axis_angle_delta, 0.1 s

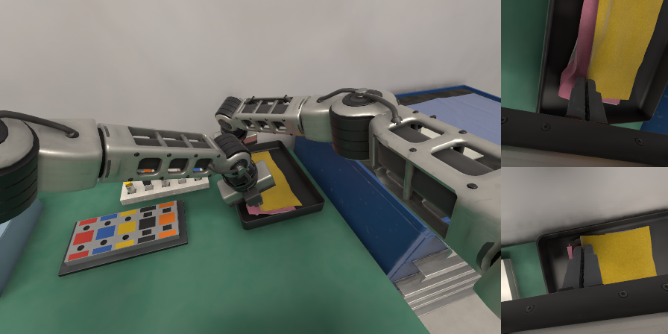R 676 -191 36, 43 -18 -89, -5 -98 17, 2. L 476 -177 33, 21 -35 -91, -5 -94 35, 2. Base. Head -20 40. Camera 120 -29 466, 72 -26 -64, -34 -94 0

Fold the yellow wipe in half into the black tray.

right position: 0.0 0.1 0.1; gripper: 0.8
left position: -0.1 0.0 0.1; rotation: 0.94 -0.34 0.00 0.5; gripper: 0.8
base: 0.0 0.0 0.0
